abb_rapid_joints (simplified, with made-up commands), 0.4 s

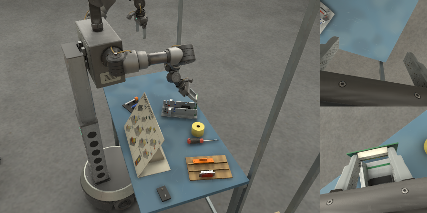R joints 92 11 -135 104 -77 -44 47, 573 -257 1002, 60 -37 -71, -54 -84 -1, 47. L joints 135 24 -96 130 -71 40 -160, 361 141 1332, 0 0 -100, 0 100 0, 110. Torso joints 901. Base. Camera -248 -1452 2124, 33 69 -64, 91 -42 0
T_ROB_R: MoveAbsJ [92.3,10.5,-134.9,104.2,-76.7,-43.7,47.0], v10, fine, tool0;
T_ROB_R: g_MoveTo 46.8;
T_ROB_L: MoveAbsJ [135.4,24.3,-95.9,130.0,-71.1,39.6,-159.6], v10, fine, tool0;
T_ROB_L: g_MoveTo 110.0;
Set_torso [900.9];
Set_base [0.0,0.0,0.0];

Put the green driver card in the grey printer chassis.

T_ROB_R: MoveAbsJ [91.5,9.3,-134.9,102.5,-75.8,-43.3,45.0], v40, fine, tool0;
T_ROB_R: g_MoveTo 35.5;
T_ROB_L: MoveAbsJ [135.8,24.3,-95.8,129.6,-71.4,40.2,-160.0], v10, fine, tool0;
Set_torso [897.4];
Set_base [0.1,0.0,0.0];
